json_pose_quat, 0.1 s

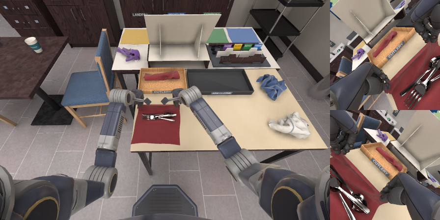R 579 -61 62, 3 1 -100, 97 22 3, 0, tips 14 39 126, 20 51 126, 4 50 127, -12 47 122, -28 49 109. L 575 138 60, 3 -1 -100, -98 20 -3, 0, tips 17 -44 125, 22 -57 127, 4 -49 127, -13 -47 121, -27 -49 109. Base. Head 0 56. Camera 105 0 706, 56 0 -83, 0 -100 0
{"right": {"position": [0.579, -0.061, 0.062], "rotation": [0.009, 0.624, 0.781, 0.014], "gripper": 0.000, "thumb": [0.014, 0.039, 0.126], "index": [0.020, 0.051, 0.126], "middle": [0.004, 0.050, 0.127], "ring": [-0.012, 0.047, 0.122], "little": [-0.028, 0.049, 0.109]}, "left": {"position": [0.575, 0.138, 0.060], "rotation": [0.008, -0.634, 0.773, -0.013], "gripper": 0.000, "thumb": [0.017, -0.044, 0.125], "index": [0.022, -0.057, 0.127], "middle": [0.004, -0.049, 0.127], "ring": [-0.013, -0.047, 0.121], "little": [-0.027, -0.049, 0.109]}, "base": [0.000, 0.000, 0.000], "head": [0.000, 0.979]}

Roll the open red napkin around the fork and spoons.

{"right": {"position": [0.569, -0.064, 0.065], "rotation": [0.016, 0.624, 0.781, 0.020], "thumb": [0.016, 0.061, 0.119], "index": [0.020, 0.039, 0.121], "middle": [0.005, 0.043, 0.123], "ring": [-0.012, 0.048, 0.121]}, "left": {"position": [0.565, 0.141, 0.063], "rotation": [0.014, -0.634, 0.773, -0.018], "thumb": [0.017, -0.062, 0.118], "index": [0.020, -0.045, 0.122], "middle": [0.004, -0.042, 0.123], "ring": [-0.013, -0.047, 0.122]}}
